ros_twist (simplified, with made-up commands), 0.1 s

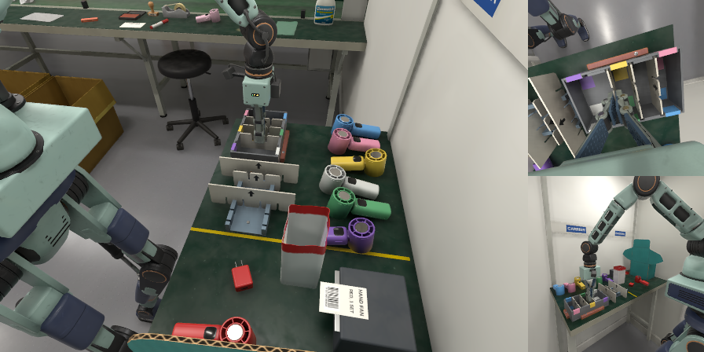R 418 356 851, 0 0 -100, -2 100 0, 2. Base. Camera 555 -301 1362, -14 70 -71, 98 18 -1

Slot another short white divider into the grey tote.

twist: {linear: {x: -0.004, y: -0.005, z: -0.007}, angular: {x: 0.00, y: 0.00, z: 0.00}}
gripper: {position: 0.017}
cmd_vel: {linear: {x: 0.000, y: 0.000}, angular: {z: 0.00}}
